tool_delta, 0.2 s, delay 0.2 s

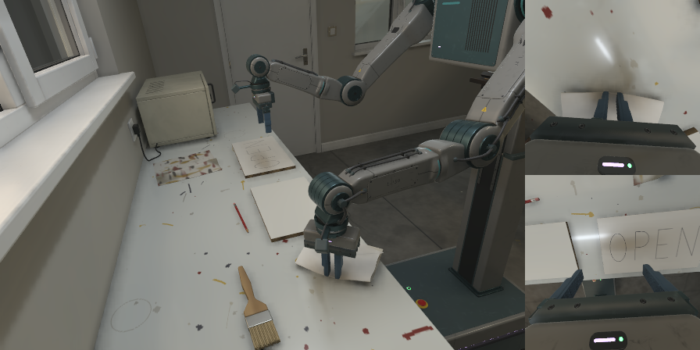R -36 382 1153, 0 100 0, -22 0 97, 110. L 98 552 564, 1 100 1, -89 0 45, 14. Camera 565, -5 45 89, 99 11 0

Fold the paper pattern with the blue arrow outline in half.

R500500500500500500500 L500500508500500500501
